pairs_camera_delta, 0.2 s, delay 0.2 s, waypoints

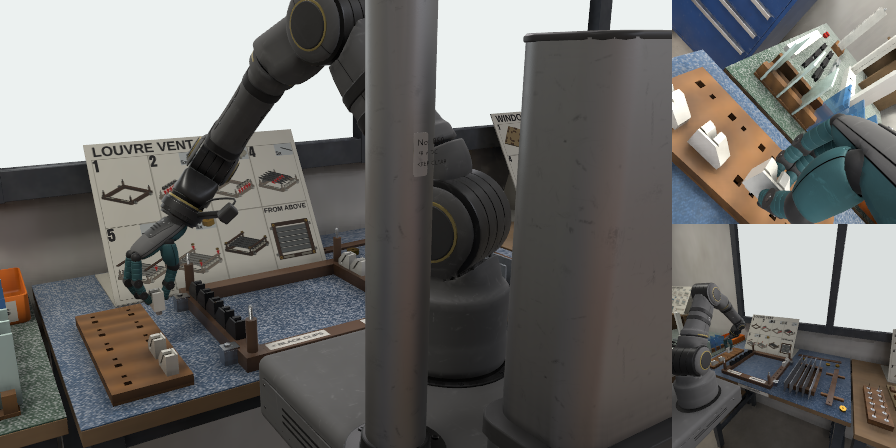R -266 104 926, 1 96 27, -86 14 -49, 11, tips 13 28 104, 18 51 105, 3 51 105. Base. Camera 421, -1 -96 -26

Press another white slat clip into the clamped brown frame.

position x=+90 y=-26 z=+55 rotation rx=-0.2 ry=+0.1 rz=-0.2 grip=-11 thumb thumb_x=+1 thumb_y=+14 thumb_z=-4 index index_x=+0 index_y=-9 index_z=-3 middle middle_x=+0 middle_y=-7 middle_z=-3 | base forward=+0 left=+1 turn_left=+0.0
